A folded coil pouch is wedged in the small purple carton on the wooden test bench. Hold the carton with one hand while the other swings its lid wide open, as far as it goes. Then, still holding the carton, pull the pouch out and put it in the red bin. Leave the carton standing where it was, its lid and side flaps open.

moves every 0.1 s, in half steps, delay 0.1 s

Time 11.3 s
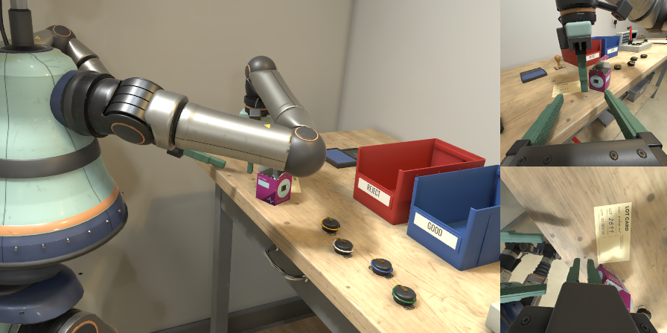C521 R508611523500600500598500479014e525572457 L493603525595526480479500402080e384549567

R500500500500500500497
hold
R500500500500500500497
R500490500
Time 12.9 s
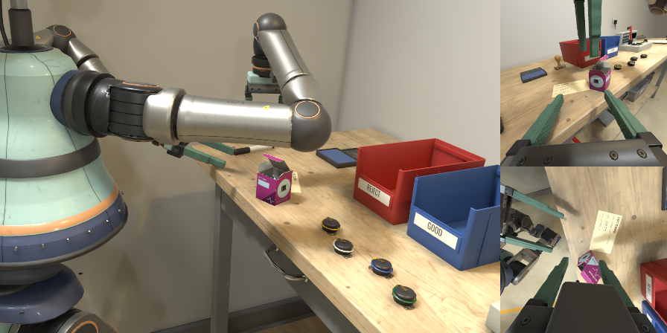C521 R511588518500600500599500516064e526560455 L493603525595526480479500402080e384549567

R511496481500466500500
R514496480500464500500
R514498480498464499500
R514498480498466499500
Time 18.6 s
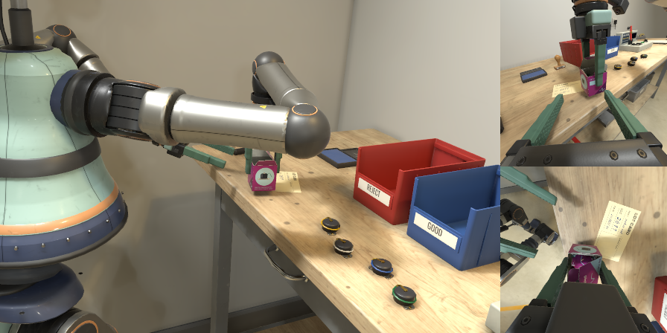C521 R511608516500600500599500516054e524560447 L493603525595526480479500402080e384549567

R486500517500536500500
R487502515500534500500
R490504513502530501500
R495510509502520501500
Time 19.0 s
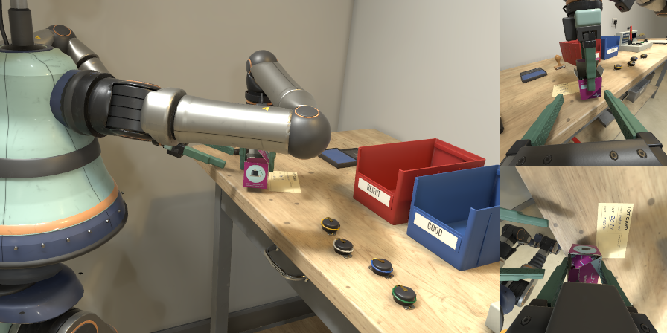C521 R508608520500600500599500489054e526562452 L493603525595526480479500402080e384549567

R497516505500508500500
R499516502
R498512499
hold
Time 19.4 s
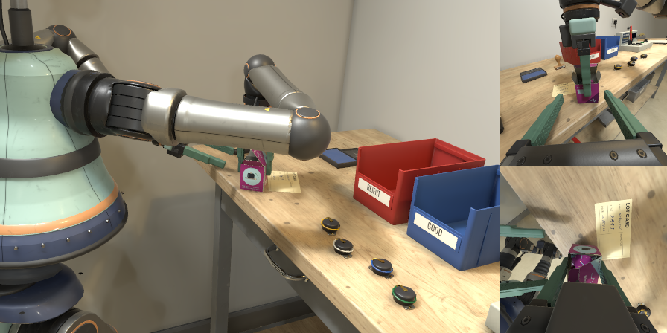C521 R508611521500600500598500480054e526563453 L493603525595526480479500402080e384549567

hold
R502500501500500500516 L504504497
L507510495
R500498500 L515516490500502500500
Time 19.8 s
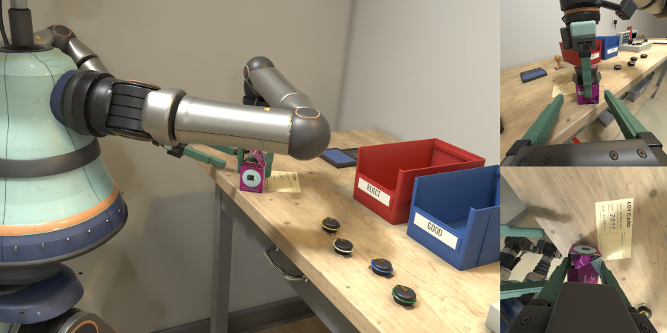C521 R507612521500600500598500480056e526563453 L494604525595526480479500402080e384549567

R500490500 L522520485
R500468500 L530522483502502501500
R500448500 L537522484
R498430499 L542518487
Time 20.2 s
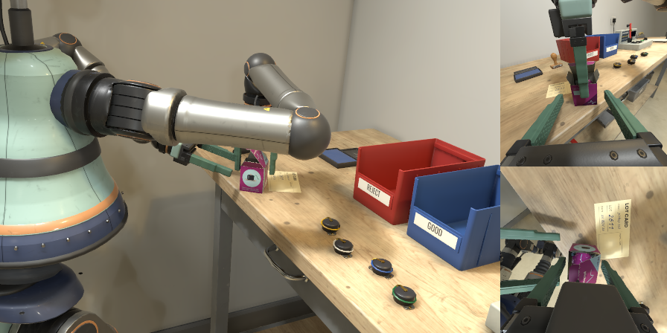C521 R508608521500600500598500480070e526563454 L498608522594526479478500402080e389554564

R496422500500502500460 L543514490500500500492
R487432502500502500460 L540512490
R476450505500500500460e503486531 L536510493e513512489
R466470508500502500460e502484529 L529508493e515518486
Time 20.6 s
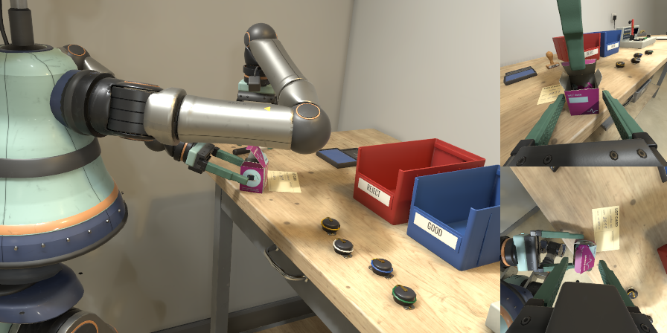C521 R506593522500600500598500479055e527562459 L508611520594526479478500402072e395560560

R459488507500502500460e502492529 L522506494e508522491
R467496506499502502463e500500528 L514504496
R478498506e500500516 L507502499
R489500503e500498509 L503502499
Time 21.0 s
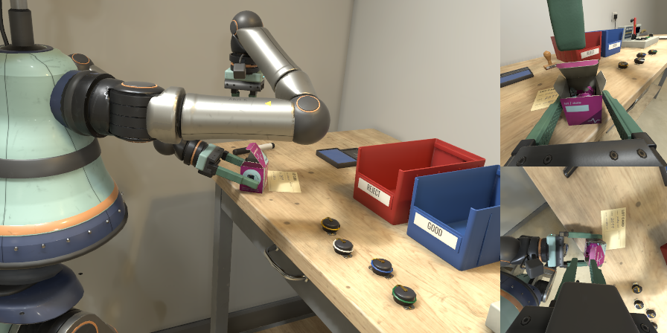C521 R499588523500600500598500478019e527560466 L513612519594526479478500402072e397564557

Re499496502
hold
hold
R500504500 L500500500500500500497
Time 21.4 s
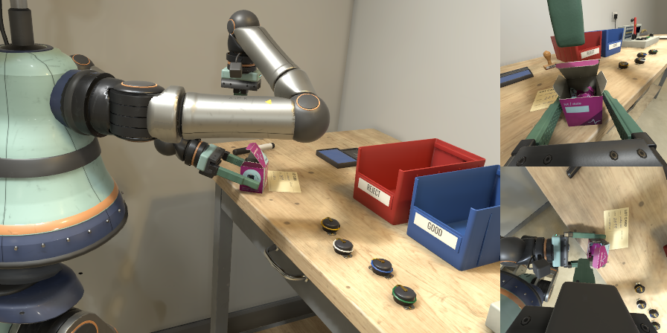C521 R497588523500600500597500478000e527559466 L513613518594526479478500402072e398564557

R500510500
R500518500 L500500500500500500497
R500526500
R500530500 L500500500500500500497
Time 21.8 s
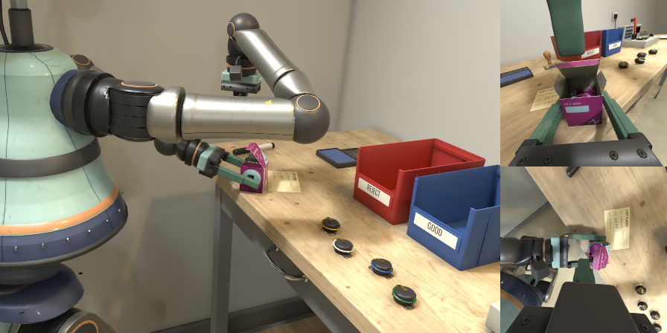C521 R497590523500600500597500478000e527560465 L513613518594526479478500402066e398564557

R500530500
R500530500 L500500500500500500497
R500528500
R500520500 L500500500500500500497
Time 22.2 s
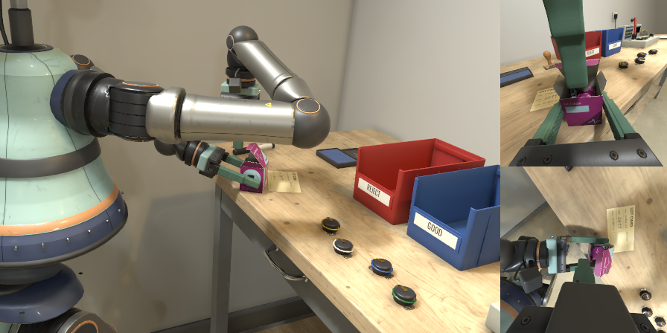C521 R497597523500600500597500478000e527561463 L513613518594526479478500402060e398564557

R500512500
R500506500 L500500500500500500497
hold
hold
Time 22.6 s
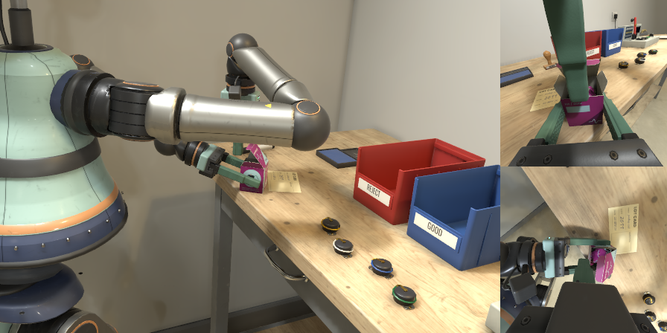C521 R497600523500600500597500478000e527562462 L513613518594526479478500402056e398564557

R507498499
R515496497
R527490492
R537482491
